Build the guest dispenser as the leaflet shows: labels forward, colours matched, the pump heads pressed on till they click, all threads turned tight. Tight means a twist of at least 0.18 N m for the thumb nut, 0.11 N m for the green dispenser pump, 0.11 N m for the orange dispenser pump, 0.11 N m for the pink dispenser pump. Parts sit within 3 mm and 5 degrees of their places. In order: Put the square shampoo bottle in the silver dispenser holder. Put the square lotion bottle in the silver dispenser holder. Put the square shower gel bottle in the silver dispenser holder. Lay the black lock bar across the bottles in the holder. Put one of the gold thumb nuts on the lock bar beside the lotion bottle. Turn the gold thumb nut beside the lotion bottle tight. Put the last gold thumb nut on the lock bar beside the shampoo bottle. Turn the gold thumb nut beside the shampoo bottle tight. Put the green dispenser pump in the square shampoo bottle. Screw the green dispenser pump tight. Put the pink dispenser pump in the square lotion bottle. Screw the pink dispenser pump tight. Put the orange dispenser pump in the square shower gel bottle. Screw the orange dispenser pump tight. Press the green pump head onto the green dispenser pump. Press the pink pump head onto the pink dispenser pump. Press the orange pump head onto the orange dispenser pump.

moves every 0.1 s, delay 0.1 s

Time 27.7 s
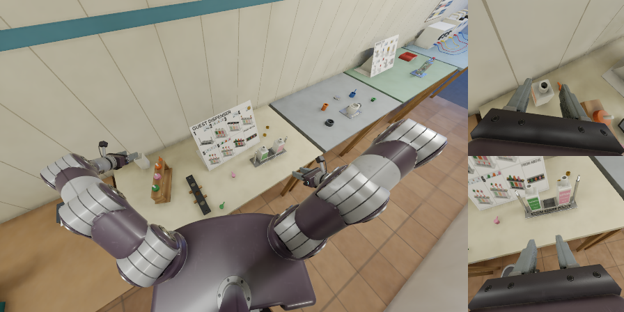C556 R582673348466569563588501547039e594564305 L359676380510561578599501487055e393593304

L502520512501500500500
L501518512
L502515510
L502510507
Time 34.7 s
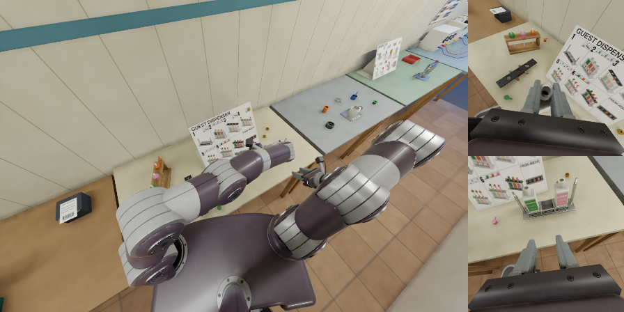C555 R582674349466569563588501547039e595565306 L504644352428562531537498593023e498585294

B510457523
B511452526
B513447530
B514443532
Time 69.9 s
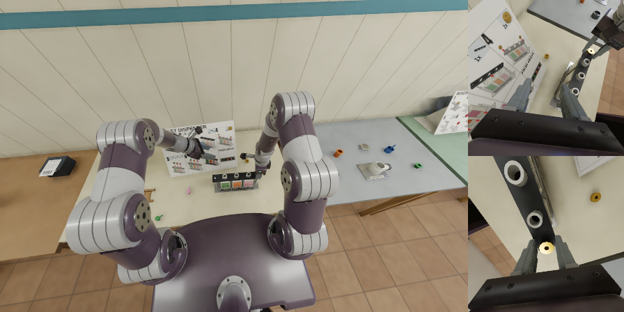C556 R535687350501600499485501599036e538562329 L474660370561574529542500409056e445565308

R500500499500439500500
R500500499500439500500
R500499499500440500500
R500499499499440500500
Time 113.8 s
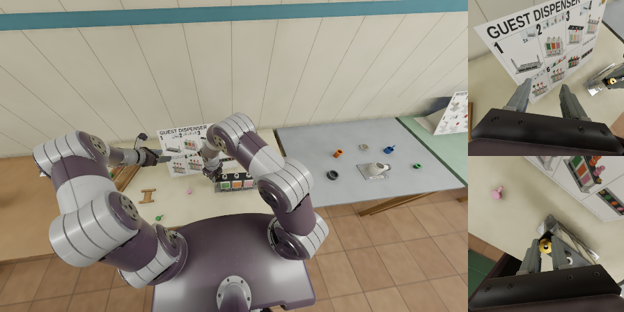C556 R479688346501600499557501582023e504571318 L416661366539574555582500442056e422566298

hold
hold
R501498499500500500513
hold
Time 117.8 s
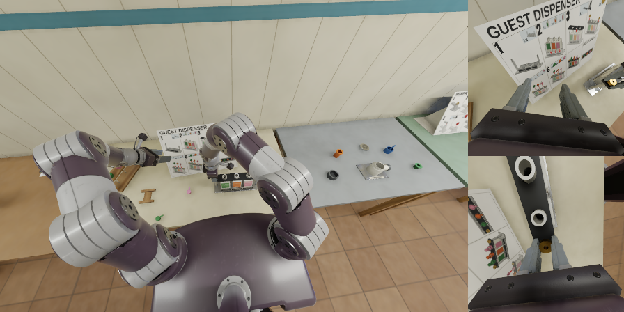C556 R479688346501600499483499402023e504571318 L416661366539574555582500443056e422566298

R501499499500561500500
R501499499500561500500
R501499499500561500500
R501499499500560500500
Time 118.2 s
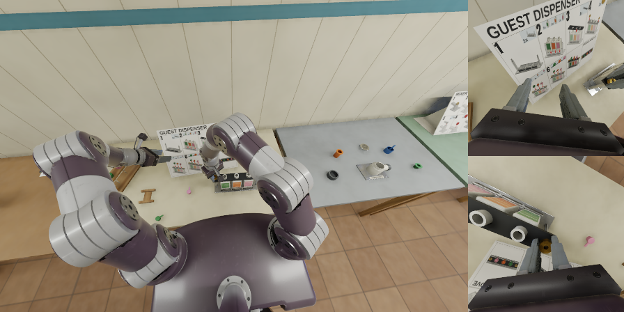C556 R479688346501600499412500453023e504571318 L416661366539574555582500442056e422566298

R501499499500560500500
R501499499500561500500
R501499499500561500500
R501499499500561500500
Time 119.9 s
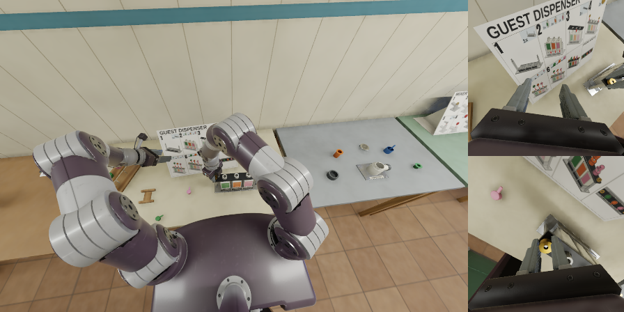C556 R479688346501600499557501582023e504572318 L416661366539574555582500442056e422566298

hold
hold
R501499499500486500500
R501499499500462500500
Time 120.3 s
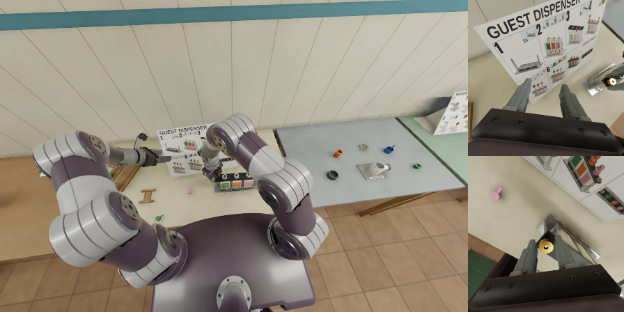C556 R479688346501600499556501583036e504572318 L416661366539574555582500443056e422566298

R501499499500446500500
R501499499500440501500
R501499499500439501500
R502500499500440500500
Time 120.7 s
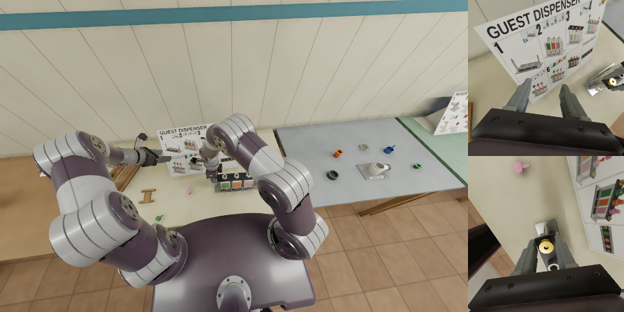C556 R479688346501600499481501598036e504572318 L416661366539574555582500442056e422566298

R502500499500439500500
R501499499500439500500
R501499500500440500500
R501499499500440500500
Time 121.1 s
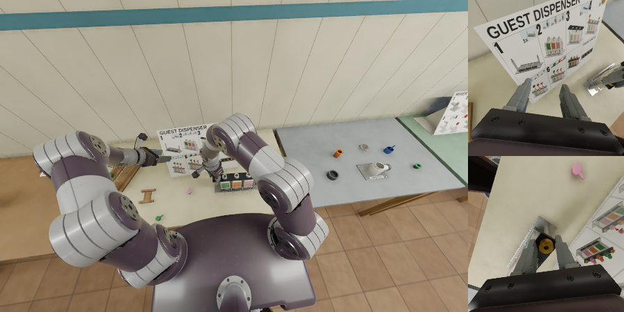C556 R479688346501600499411501546036e504572318 L416661366539574555582500442056e422566298

R501499499500439500500
R501499499500439500500
R501499499500439500500
R501499499500439500500
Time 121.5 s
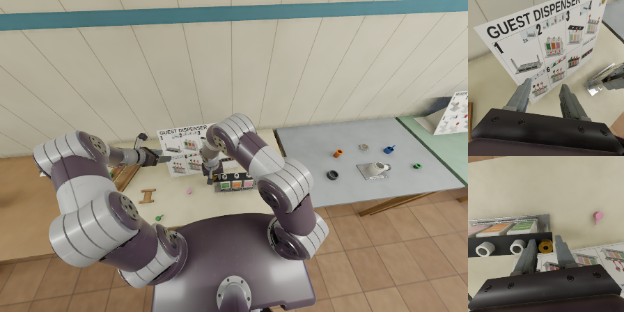C556 R479688346501600499409500460036e504571318 L416661366539574555582500442056e422566298

R501499499500439500500
R501499500500440500500
R501499500500440500500
R502500499500439500500
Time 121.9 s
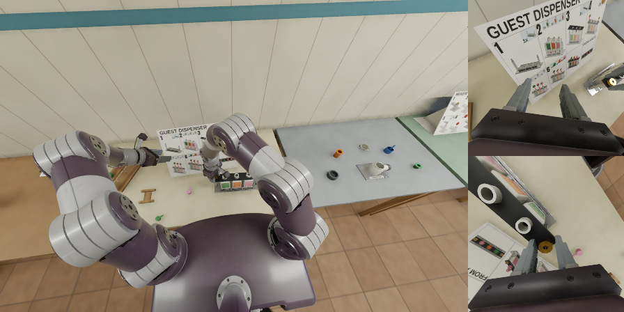C556 R479688346501600499474499403036e504572318 L416661366539574555582500443056e422566298

R502500499500439500500
R501499499500439500500
R501499499500440500500
R501499499500440500500
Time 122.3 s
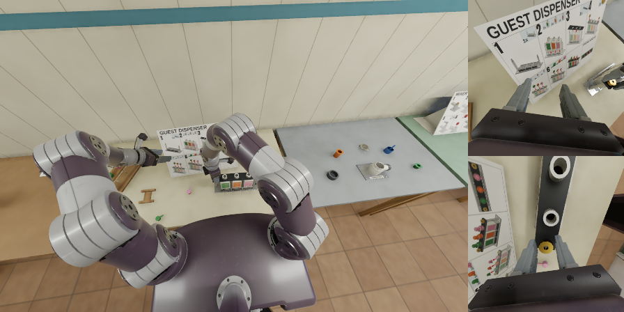C556 R479688346501600499560499420036e504572318 L416661366539574555582500443056e422566298

R501499499500439500500
R501499499500439500500
R501499499500439501500
R501499499500439501500
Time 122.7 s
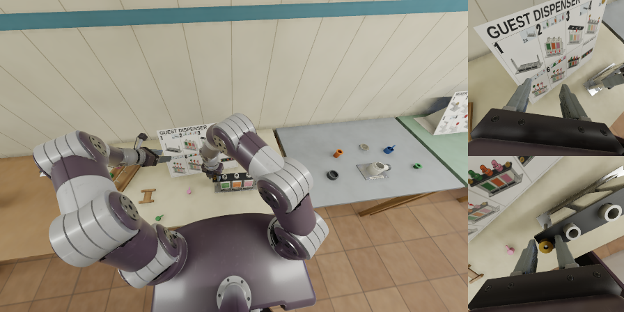C556 R479688346501600499600499497036e504572318 L416661366539574555582500443056e422566298

R501499499500453500500
R501499499500477500500
hold
hold
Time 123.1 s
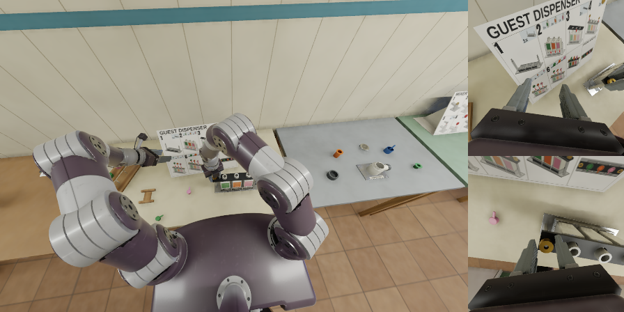C556 R479688346501600499587500549036e504572318 L416661366539574555582500443056e422566298

R501499499500500500464
hold
hold
R501500499
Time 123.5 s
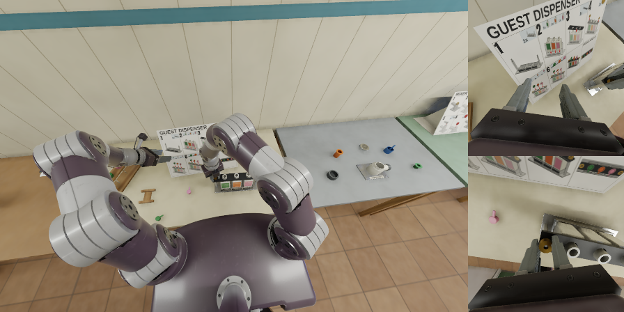C556 R479688345501600499587500549025e504572318 L416661366539574555582500442056e422566298

R501500499500504500500
R501500499501525500500
R501500499501548500500
R501500499500559500500
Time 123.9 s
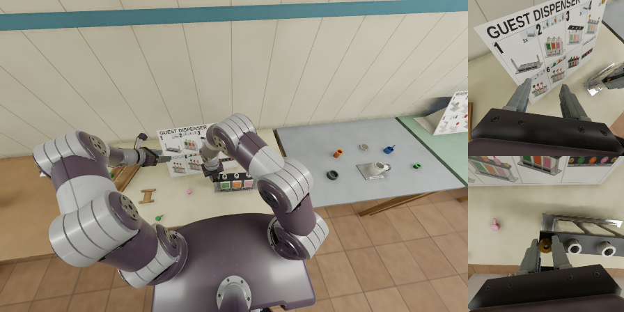C556 R479688346501600499599499515025e504572318 L416661366539574555582500443056e422566298

R501500499500560500500
R501500499500560500500
R501500499500561500500
R501500499500561500500
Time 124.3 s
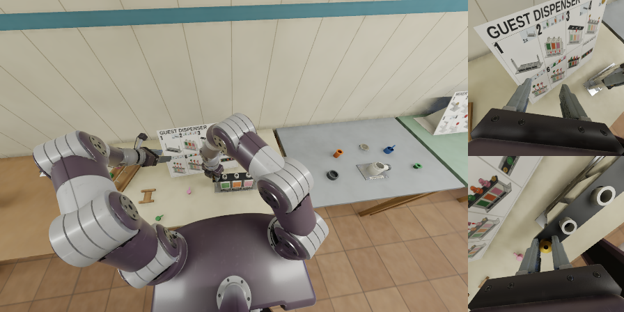C556 R479688346501600499574499432025e504572318 L416661366539574555582500442056e422566298

R501500499500560500500
R501500499500561500500
R501500499500561500500
R501500499500561500500
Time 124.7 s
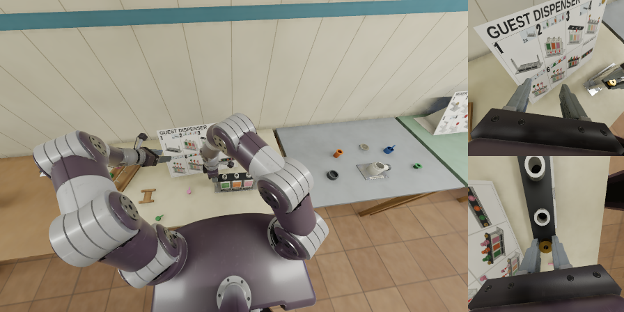C556 R479688346501600499494499400025e504572318 L416661366539574555582500442056e422566298

R501500499500561500500
R501500499500561499500
R501500499500561499500
R501500499500561500500
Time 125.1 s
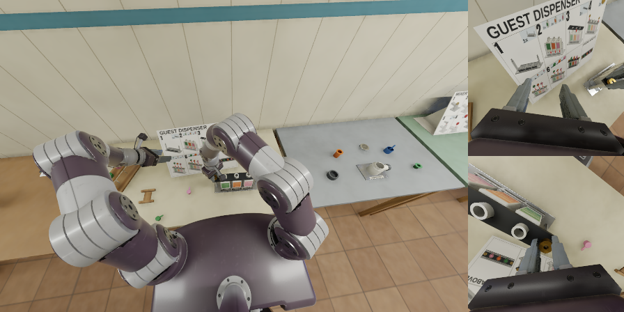C556 R479688346501600499425500434025e504572318 L416661366539574555582500443056e422566298

R501500499501560500500
R501500499501560500500
R501500499500561500500
R501500499500561500500
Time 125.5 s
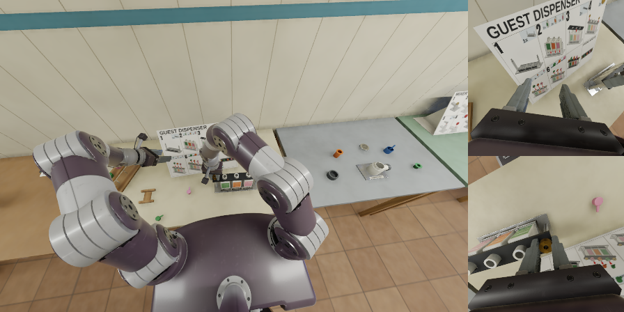C556 R479688346501600499404501528025e504572318 L416661366539574555582500442056e422566298

R501500499500561500500
R501500499500561500500
R501500499500560500500
R501500499500560500500
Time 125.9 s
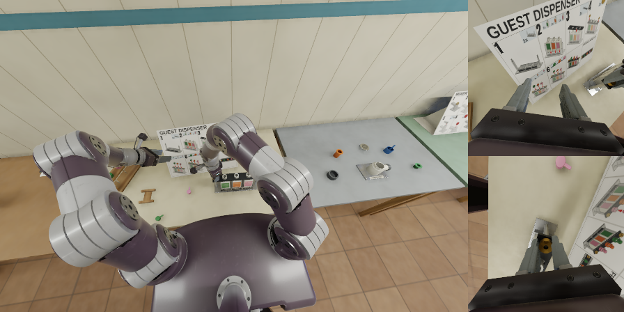C556 R479688346501600499462501593025e504572319 L416661366539574555582500443056e422566298

R501500499500561500500
R501500499500561500500
R501500499500557500500
R501500499500536499500
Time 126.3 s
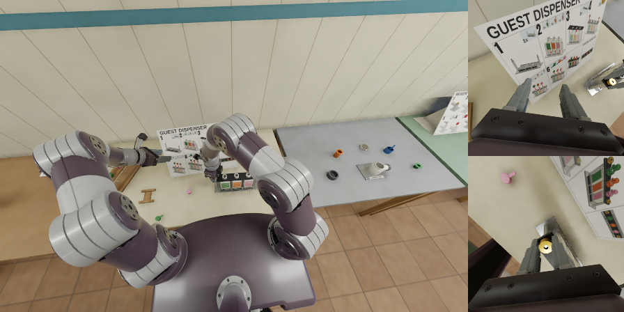C556 R479688346500600499547501588025e504572319 L416661366539574555582500443056e422566298

hold
R501500499500502500500
hold
hold
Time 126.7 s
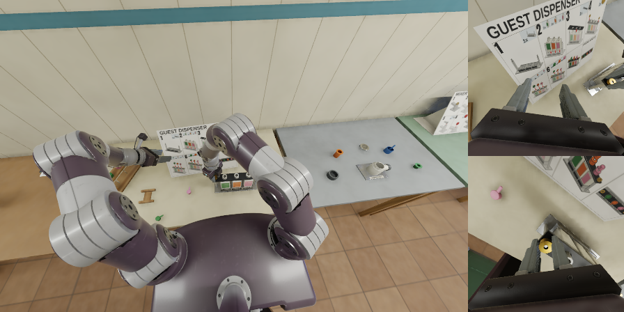C556 R479688346501600499557500582025e504572319 L416661366539574555582500442056e422566298

R501500499500500500511
hold
R501499499500495501500
R501499499500474501500
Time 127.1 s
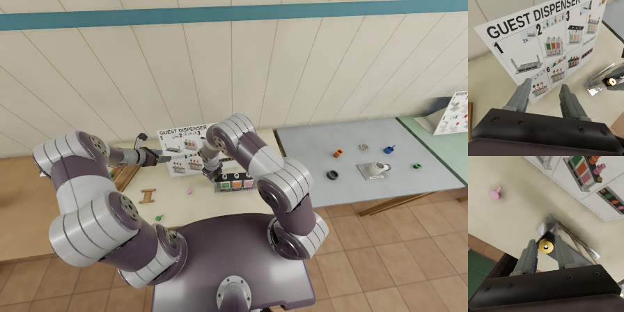C556 R479688346501600498555501583036e504572319 L416661366539574555582500443056e422566298

R501499500500453500500
R501499500501442500500
R501499499500439500500
R501499499500439500500
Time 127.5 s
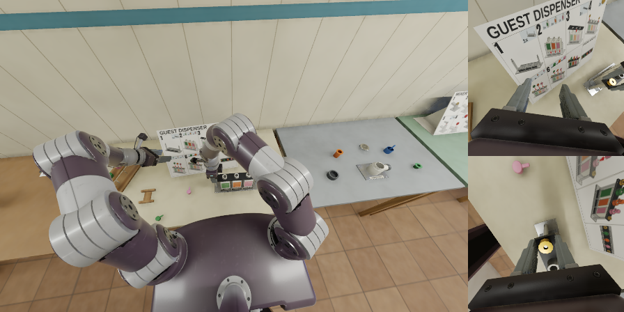C556 R479688346501600499492501600036e504572318 L416661366539574555582500442056e422566298

R501499499500439501500
R501499499500439501500
R501499499500439500500
R501499499500440500500
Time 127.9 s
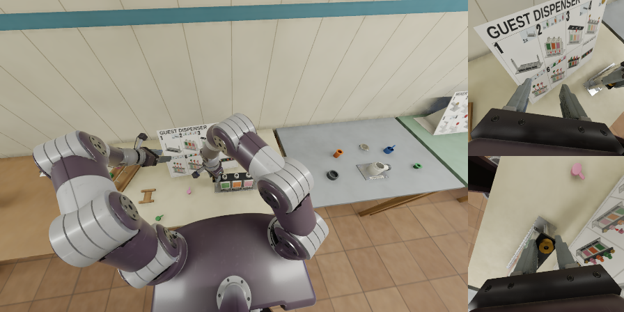C556 R479688346501600499411501546036e504572318 L416661366539574555582500442056e422566298

R501499499500440500500
R501499500500439500500
R501500500500439500500
R501500499500439500500
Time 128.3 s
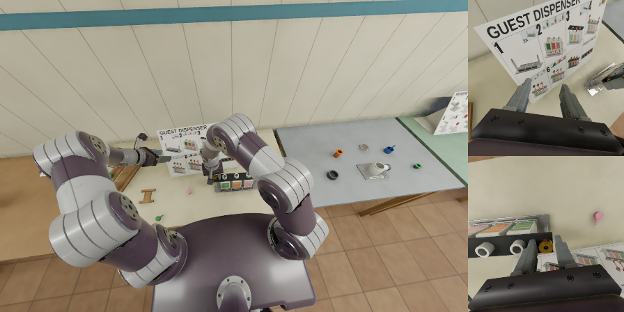C556 R479688346501600499405500470036e504572318 L416661366539574555582500442056e422566298

R501499499500439500500
R501499499500439500500
R501499499500440500500
R501499499500439500500
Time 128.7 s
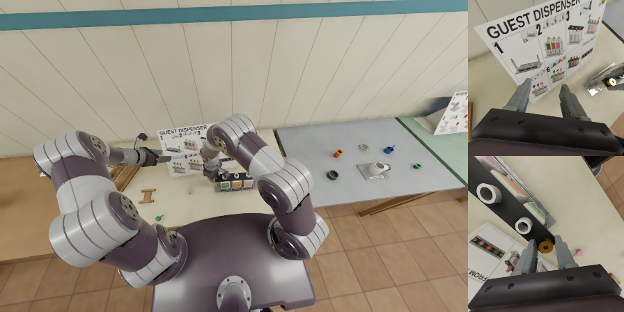C556 R479688346501600499474499403036e504572318 L416661366539574555582500443056e422566298

R501499499500439500500
R502499499500439500500
R502499499500439500500
R501499499500440500500
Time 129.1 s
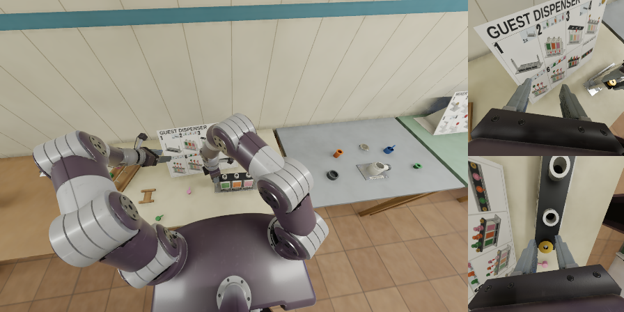C556 R479688346501600499560498420036e504572318 L416661366539574555582500442056e422566298

R501500499500440500500
R501500499500439501500
R501499499500439501500
R501499499500439500500
